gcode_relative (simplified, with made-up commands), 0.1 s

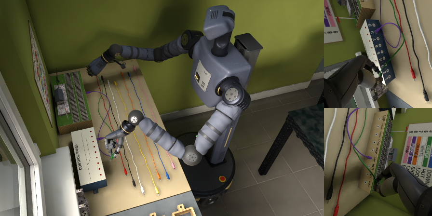R 603 -449 119, 42 -60 -68, 73 67 -13, 1, tips 14 35 124, 16 57 126, 7 45 63, -10 43 56, -22 42 51. L 645 147 120, 40 63 -66, -64 71 30, 1, tips 14 -36 124, 16 -58 126, 7 -45 64, -10 -42 58, -21 -41 52. Base. Camera 798 962 1413, -29 -59 -76, -92 38 5

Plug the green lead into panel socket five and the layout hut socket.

T1 G91 G1 X0.3 Y3.3 Z-2.7 A0.0 B-0.8 C3.5 S0.0
T1 M100 (little) 0.3 -0.6 1.1
T2 G91 G1 X0.4 Y-6.1 Z-0.9 A-0.2 B-0.5 C-3.7 S0.0
